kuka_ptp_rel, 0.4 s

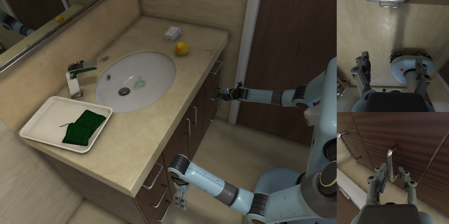R joints 19 18 57 -22 -14 -56, 602 -476 114, 79 -30 -53, 56 0 83, 28. L joints 27 0 91 0 -115 0, 476 242 222, -12 0 -99, 0 -100 0, 104. Torso joints 236. Camera 281 602 1241, 36 -55 -76, -89 -46 -9

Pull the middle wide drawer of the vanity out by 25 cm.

R: PTP_REL {A1 1.56, A2 -0.26, A3 -2.80, A4 -1.71, A5 1.30, A6 1.26}
